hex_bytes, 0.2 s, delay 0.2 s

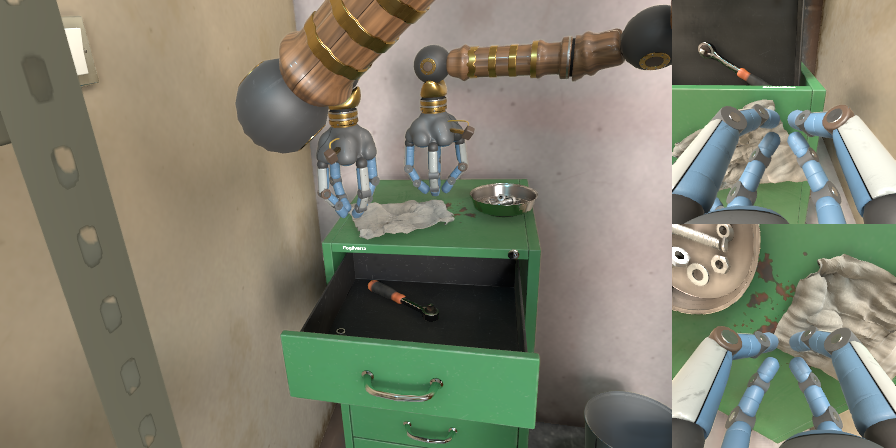R 205 390 1147, 0 100 0, -97 0 23, 27, tips 0 -23 179, 23 0 178, 0 23 179, -23 0 179. L -3 374 1008, 0 100 0, -87 0 -49, 21, tips 0 20 179, 21 0 179, 0 -20 179, -20 0 179. Camera 1297, -4 38 93, 100 10 0

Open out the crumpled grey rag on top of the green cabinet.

9B38847F28067FD9B9D5A80080080080080080080080080080080080075E8AE76B800800801E52800800800800800800800800800800800800
